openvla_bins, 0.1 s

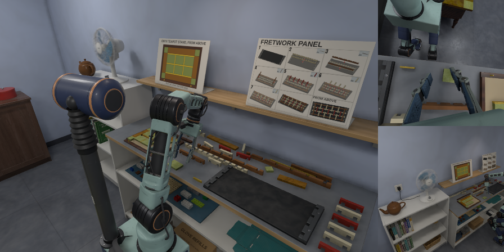R -33 148 1127, -28 93 23, -90 -34 26, 56. Base. Camera 694, -4 -90 -43

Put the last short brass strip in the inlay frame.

140 136 115 115 144 132 104 128 128 128
